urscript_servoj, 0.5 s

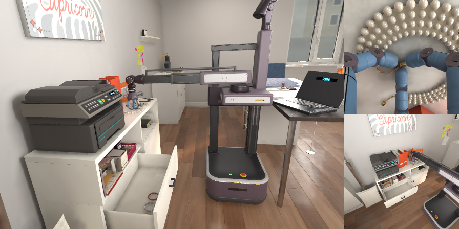R joints 86 200 200 0 -90 -102, 113 -838 452, 0 0 -100, 96 28 0, 13, tips 0 -14 132, 13 7 133, -13 7 133. Torso joints 526. Camera 1621 -246 920, -93 -17 -31, -16 99 -4
servoj([1.4959, 0.200, 0.200, -0.0008, -1.5715, -1.7774])
rq_move(232)
set_thumb([0.000, -0.014, 0.132])
set_index([0.013, 0.007, 0.133])
set_middle([-0.013, 0.007, 0.133])
set_torso([0.526])

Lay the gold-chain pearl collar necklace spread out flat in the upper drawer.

servoj([1.4964, 0.201, 0.200, 0.0015, -1.5721, -1.7779])
rq_move(255)
set_thumb([0.000, -0.008, 0.132])
set_index([0.008, 0.005, 0.133])
set_middle([-0.008, 0.005, 0.132])
